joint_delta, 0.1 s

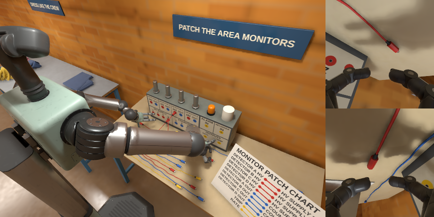R joints 60 43 -104 71 -43 -45 94, 583 -441 46, 35 -47 -81, 91 39 16, 27, tips 0 -23 129, 23 101 131, 0 21 131, -23 101 131. L joints 40 26 -77 88 -36 -74 56, 564 125 84, 54 24 -81, -59 79 -17, 27, tips 0 23 129, 23 -103 129, 0 -21 130, -23 -103 129. Torso joints 925. Base. Camera -61 -646 1071, 56 48 -68, 59 -80 -9

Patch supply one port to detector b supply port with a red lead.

R500499501497498501500501t500500501i500502498m500500501r500508490 L441444611453479402530499t500499500i500500500m500499500r500500500 B500500500
